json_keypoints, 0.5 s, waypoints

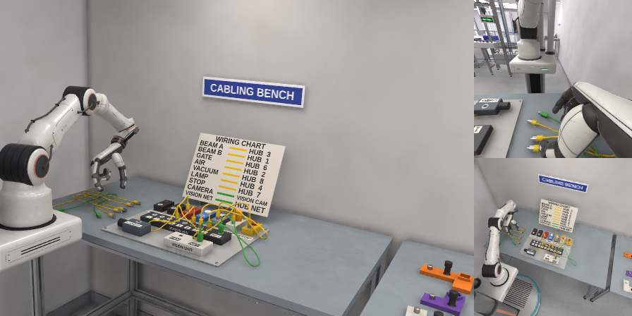R 547 128 105, -20 -47 -86, -93 37 1, 45, tips 22 20 175, 21 112 176, 9 62 105, -14 58 94, -30 56 85. Base. Camera -794 -1199 671, 85 47 -22, 50 -87 6
{"arm": {"points": [570.5, 183.9, 208.3, 577.3, 115.5, 104.7, 516.6, 139.6, 105.4], "thumb": [21.6, 20.3, 175.1], "index": [21.0, 112.1, 176.0], "middle": [8.9, 61.7, 105.3], "ring": [-14.1, 57.6, 93.6], "little": [-30.4, 55.6, 84.6]}, "base": [0.0, 0.0, 0.000]}

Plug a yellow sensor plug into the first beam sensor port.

{"arm": {"points": [597.3, 195.0, 178.8, 630.2, 133.7, 75.6, 564.6, 133.2, 75.9], "thumb": [21.7, 20.0, 175.2], "index": [21.0, 112.1, 176.1], "middle": [8.9, 61.9, 104.6], "ring": [-14.2, 58.0, 93.4], "little": [-29.5, 55.5, 84.6]}}
